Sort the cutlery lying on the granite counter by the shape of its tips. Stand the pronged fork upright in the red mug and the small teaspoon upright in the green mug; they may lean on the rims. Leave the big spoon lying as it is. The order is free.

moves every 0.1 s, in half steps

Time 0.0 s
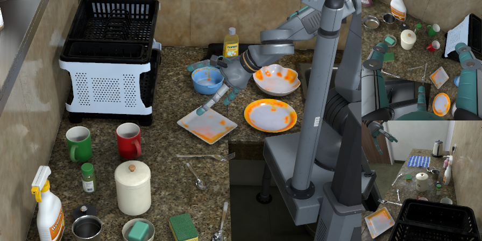C540 R519746576433573513522502598142t500418647i571541647m429541647e630683603

R501498502
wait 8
R501502504t500501500i499500500m501500500
R496520514496506498500t500512500i490494500m510494500
R491544526490514495500
R482574541485524492500t500510499i491495499m509495499
R478594552481530490500t500507499i491495499m509495499
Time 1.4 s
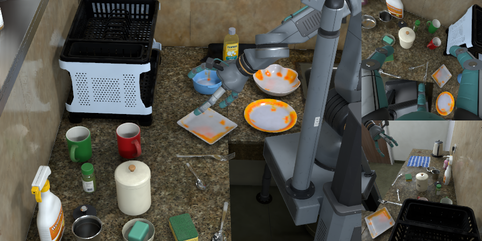C540 R518753580436576515529506596124t500430647i560535647m440535647e627683601

R476608559480534488500t500506500i490495500m510495500
R476612559478534487500t500506500i490494500m510494500
R480614556479536484500t500506500i489494500m511494500
R481616555479536481500t500507500i490494500m510494500
R484616553480534480500t500508500i490494500m510494500
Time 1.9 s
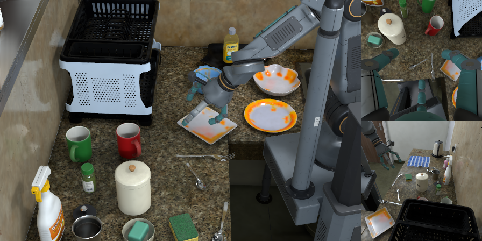C540 R513779592450585517554516583094t500440646i545526647m455526647e609684596

R484614550480534480500t500508500i490494496m510494496
R489614546479534478500t500509500i490494492m510494492
R491614542481534477500t500509500i488493487m512493487
R493614538481532474500t500511497i490494490m510494490
R494612534482532473500t500512492i491495494m509495494
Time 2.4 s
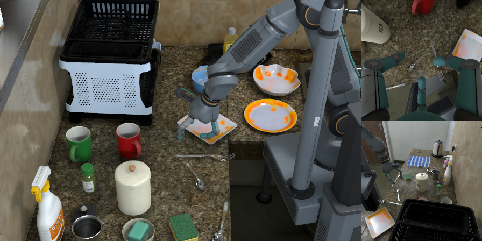C540 R510805602470594514576515563058t500454646i528516635m472516635e585690597

R496612529482530473500t500512489i497498498m503498498
R498610525482528473500t500512489i497498499m503498499
R498602520482526473500t500510493
R500592516482522476500t500506498
R501576510486518480500t500498504i494496497m506496497
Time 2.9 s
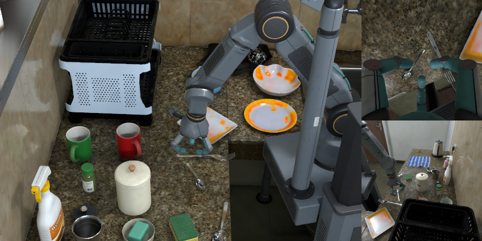C540 R510829607493600505590504544039t500472633i523513633m477513633e562704602

R501558504488512486500t500494503i499500500m501500500
R501534502t500500498
R501514502497502497500
Rt500504498
Rt500504499
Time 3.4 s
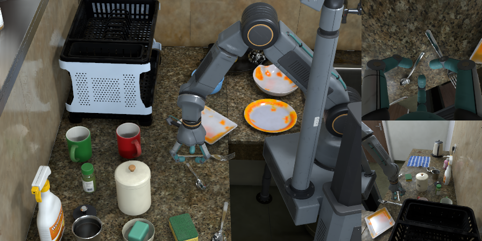C540 R510837607500600500592500539037t500471633i522513632m478513632e555710604

Rt500503500
hold
hold
R503496500
hold
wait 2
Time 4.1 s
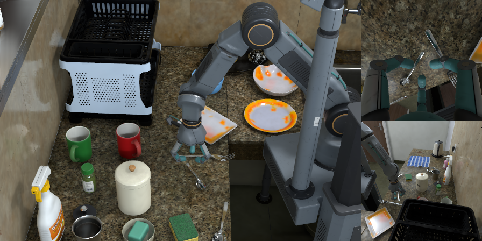C540 R510837607500600500592500539036t500474633i522513632m478513632e555710604

R501512502
R501526502500502500500t500502499i497498499m503498499
R501538502t500502500i498499500m502499500
R500540503t500502499i496498498m504498498
R501534502t500499500i501500500m499500500
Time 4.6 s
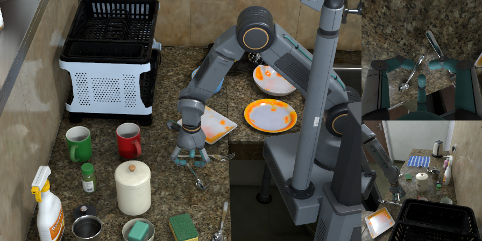C540 R510843607500600500593500538031t500476632i520512632m480512632e552713604

R501526502t500502499i497498499m503498499
R502518499t500499501i501500501m499500501
R500512500t500502500i498499500m502499500
R500506500t500500501i502501501m498501501
hold
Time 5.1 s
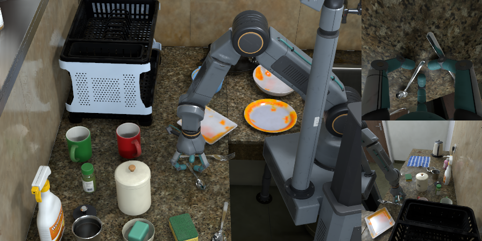C540 R509847607500600500593500538029t500477632i519511632m481511632e549716605

hold
Rt500505500i497498500m504498500
hold
Rt500505500
Rt500504500i496498500m504498500
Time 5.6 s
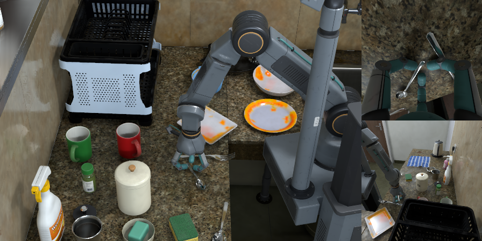C540 R509847607500600501593500538022t500482632i517510632m484510632e549716604

Rm504498500
R503498500t500503500i497498501m504498500
Rt500503500i497498500m504497500
Rt500504500i496498500m504497500
R501500502t500504500i496498500m504497500
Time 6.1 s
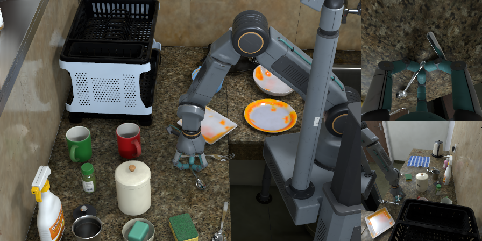C540 R510847607500600500593500538011t500487633i512507632m489506632e549716605

Rt500499500i501500500m504498500
Rm504497500
Rm504497500
Rm504497500
Rt500501500i499500500m500499500
Rt500506497i493496496m505496495
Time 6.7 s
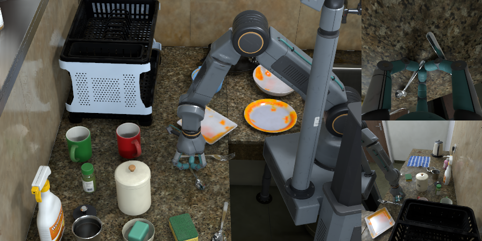C540 R510847607500600500593500538009t500485633i513508632m495505633e549716605

Rt500511493i487492490m511492489
Rt500513491i484491487m515490485
R503498500t500513491i488492490
Rt500514490i487493491m513491489
Rt500512492
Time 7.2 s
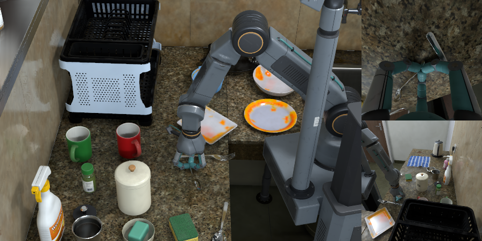C540 R510847607500600500593500538000t500489631i508504629m497502629e549716605

Rt500511493
hold
hold
R503490500
R503480500498500501500
R501468502500498503500
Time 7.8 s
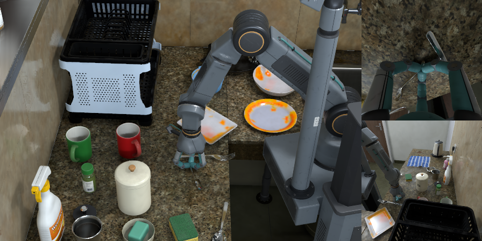C540 R510846607500600500593500538000t500490631i508504630m497503630e550715605

R497458503500496506500
R480442504500488513500t500512492i486493489m514491487
R461428507500480518500
R442422509502474524500
R431424511503470529500
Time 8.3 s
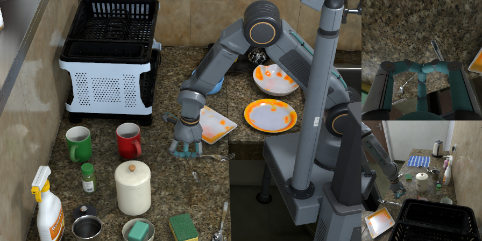C540 R503833608490599500588509547000t500490632i508504630m497503630e557708605

R422430510505468530500
R417434513506468532500
R415440511507468530500
R412440511509466529500
R410442508510466528500
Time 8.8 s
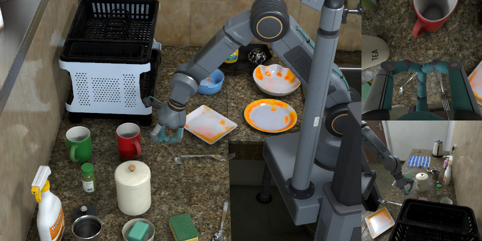C540 R484819610468595499569525568000t500490632i508504630m497503630e561705606

R408444509512466529500
R407448508512466529500
R407448508513466528500
R407448508515468527500
R407450508515468527500
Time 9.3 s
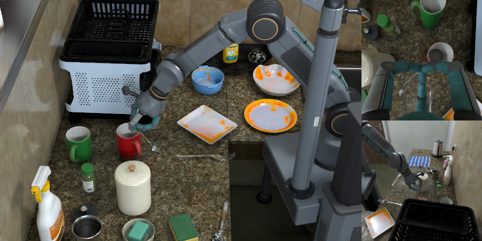C540 R463807612449586497543529585000t500490632i508504630m497503630e558707607

R406450506516468528500
R407452505518468527500
R409454504519468529500
R410458505519468529500
R412460504519470529500
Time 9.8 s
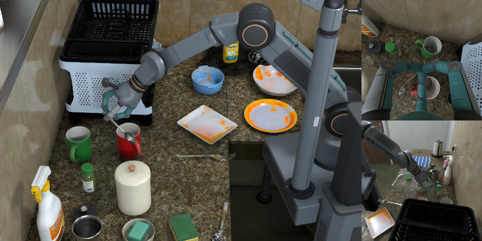C540 R441797612434575493515523596000t500490632i508504630m497503630e552713608

R414462504520470527500
R418464501522472529500
R420468502522472529500
R423472502522474529500
R428476501522474529500
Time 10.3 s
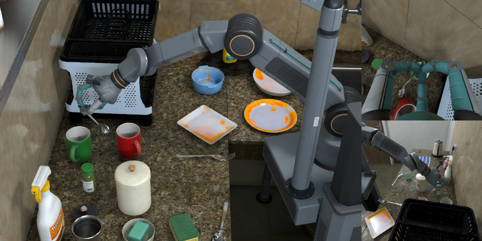C540 R422790613422561488491507599000t500490632i508504630m497503630e544723610

R435482500522476529500
R443486501522476526500
R452492502521478524500
R460498502519480523500
R473506502515482521500
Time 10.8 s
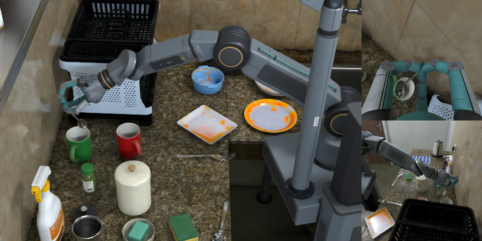C540 R409787612414548482473488596000t500490632i508504630m497503630e538734612

R484510503514484517500
R494510502510488512500
R498508501508492509500
hold
R503502500503498503500
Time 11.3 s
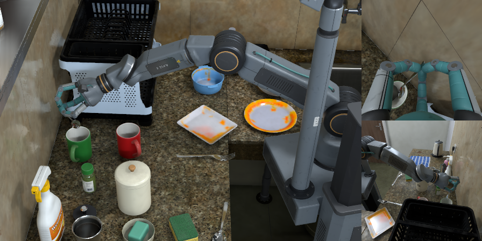C540 R407790613412541478467479592000t500490632i508504630m497503630e536738614

hold
hold
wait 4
R504498499
hold
hold
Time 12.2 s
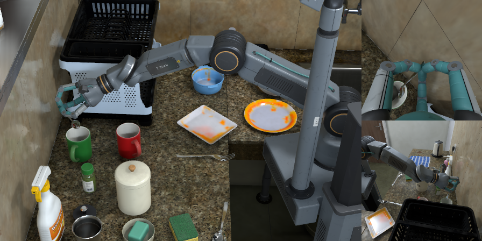C540 R407790612411541478467478592000t500490632i508504630m497503630e536738614

hold
R500516500
R498536501
R501560502
R507570502
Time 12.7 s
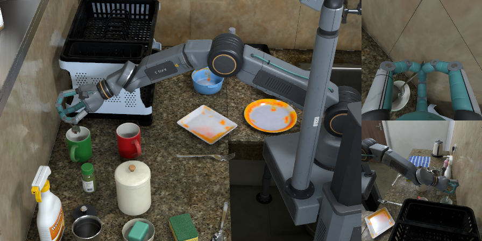C540 R406797612412541478467478592000t500490632i508504630m497503630e535741614

R513576502
R511574504
R511566504
R510556502
R508542501
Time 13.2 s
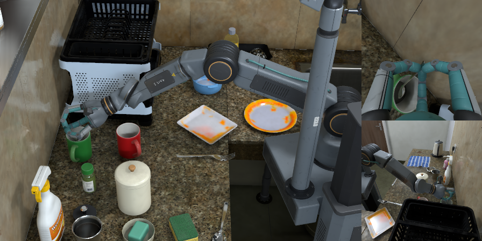C540 R408812613411541478467478592000t500490632i508504630m497503630e532747615

R507532502
R504520502
R504514502
hold
hold
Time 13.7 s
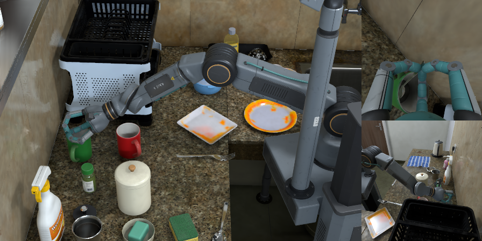C540 R409817613411541478467478592000t500490632i508504630m497503630e531750616

hold
R503494500t500509494i489494492m511493491
R504492499t500503498i496498498m504497497
R504490499t500499500i501500500m499500500
R504488499t500497500i503501500m497502500
R506482500t500495500i504503500m496503500
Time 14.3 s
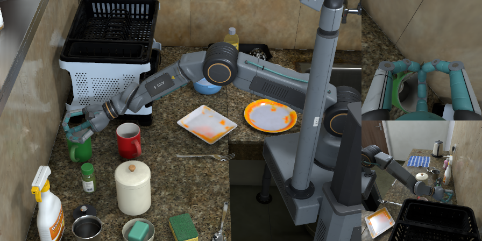C540 R409815613411541478467478592004t500487632i510505630m495504631e531749615

R513472502t500484499i514508501m484509500
R531456508t500484500i513508502m482509501
R549444511498498501500t500490500
R565438516t500497501i505503501m492504501
R568440516
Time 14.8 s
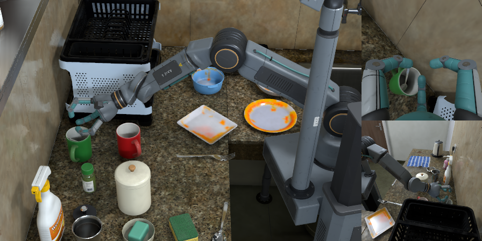C540 R418805615411540477467478592038t500472633i523513632m477513632e537738617

R552458512500500500500
hold
hold
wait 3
R501496502
hold
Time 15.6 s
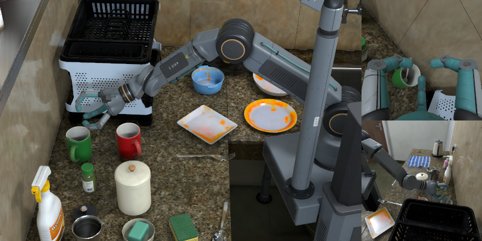C540 R422802616411540477466478592039t500472633i524513632m476514632e541730617

hold
R501498502
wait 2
R521500503499502493500t500503499i498499500m501499500
R544502505497504484500t500505498i495498498m504497498
R573504506495506473500t500502499i499500500m501499500
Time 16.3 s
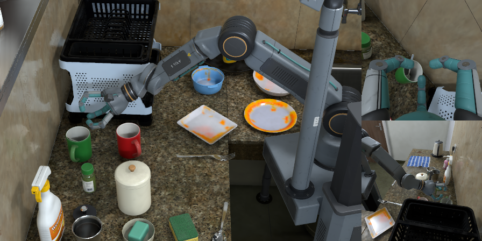C540 R427802617413545478467481592034t500475632i521512632m478512631e542728617

R593508508493508464500m500500501
R606512508493510461500t500498501
R613514507495512460500t500499501
R614516506493512461500
R614518506495512463500
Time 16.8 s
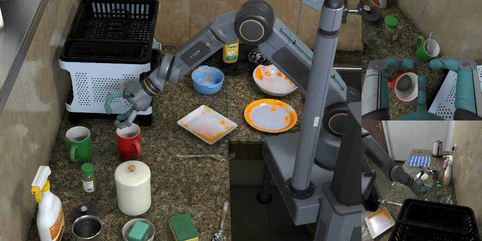C540 R450806619428567482471495596036t500474633i522513632m477513633e553714616

R612520505495514463500
R610522504496514464500
R609524502497514466500
R608526501497512466500
R606528502499512467500
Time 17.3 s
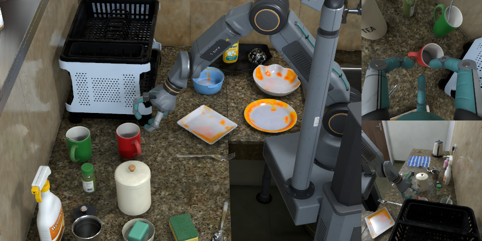C540 R474812620446583486481504598036t500474633i522513632m477513633e562705615

R603530502499514467500
R603534502499514467500
R599536500500514466500
R598542501502514465500
R594544500503514463500
